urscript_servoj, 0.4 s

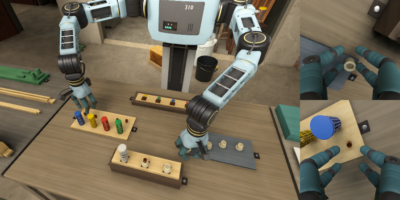R joints 84 61 -98 90 -93 77 -37, 501 -340 49, 0 0 -100, -39 -92 0, 34, tips 19 -25 131, 19 25 131, -19 25 131, -19 -25 131. L joints 83 13 -99 46 -87 77 -32, 606 130 33, 0 0 -100, 42 -91 0, 18, tips 19 17 131, 19 -17 131, -19 -19 132, -19 19 131. Torso joints 670. Base. Camera 946 75 598, -70 -19 -69, -25 97 -1
servoj([1.4732, 1.0664, -1.7063, 1.5774, -1.6224, 1.3431, -0.6539]) # right
rq_move(177) # right
set_thumb([0.019, -0.025, 0.131]) # right
set_index([0.019, 0.025, 0.131]) # right
set_middle([-0.019, 0.025, 0.131]) # right
set_ring([-0.019, -0.025, 0.131]) # right
servoj([1.4477, 0.2299, -1.7301, 0.8084, -1.5266, 1.3491, -0.5572]) # left
rq_move(213) # left
set_thumb([0.019, 0.017, 0.131]) # left
set_index([0.019, -0.017, 0.131]) # left
set_middle([-0.019, -0.019, 0.132]) # left
set_ring([-0.019, 0.019, 0.131]) # left
set_torso([0.670])
set_base([0.000, 0.000, 0.0000])

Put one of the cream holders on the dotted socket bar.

set_index([0.019, 0.026, 0.132]) # right
set_middle([-0.019, 0.026, 0.132]) # right
set_ring([-0.019, -0.026, 0.132]) # right
servoj([1.4293, 0.2227, -1.7352, 0.7963, -1.5328, 1.3307, -0.5607]) # left
rq_move(225) # left
set_thumb([0.019, 0.015, 0.130]) # left
set_index([0.019, -0.015, 0.129]) # left
set_middle([-0.019, -0.014, 0.130]) # left
set_ring([-0.019, 0.014, 0.130]) # left
